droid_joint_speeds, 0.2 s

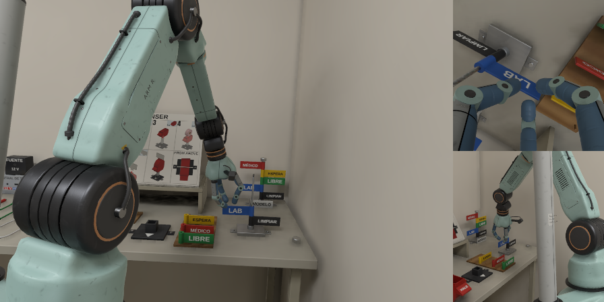R joints -16 18 110 -27 32 -80, 481 93 110, 27 -13 -96, -43 87 -24, 21, tips 0 -19 147, 16 9 146, -16 9 146. Torso joints 221. Base. Camera -239 -379 407, 82 55 -16, 56 -83 4

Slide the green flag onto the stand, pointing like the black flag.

[0.08, -0.19, 0.39, 0.32, -0.47, 0.97, 0.85, 0.000, 0.000, 0.000, 0.000, 0.000, 0.000, 0.000, 0.000, 0.000, 0.000, 0.000, 0.000, 0.00]
